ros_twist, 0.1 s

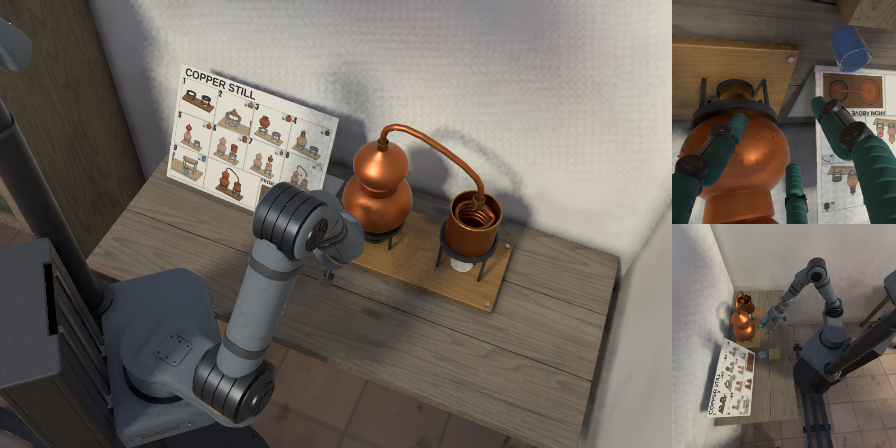R 453 247 895, 21 62 -76, -95 -7 -31, 70. Base. Camera 171 -600 2121, 18 57 -80, 95 -30 1

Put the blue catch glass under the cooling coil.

twist: {linear: {x: -0.098, y: 0.063, z: -0.084}, angular: {x: -0.02, y: 0.73, z: -0.10}}
gripper: {position: 0.070}
cmd_vel: {linear: {x: 0.000, y: 0.000}, angular: {z: 0.00}}
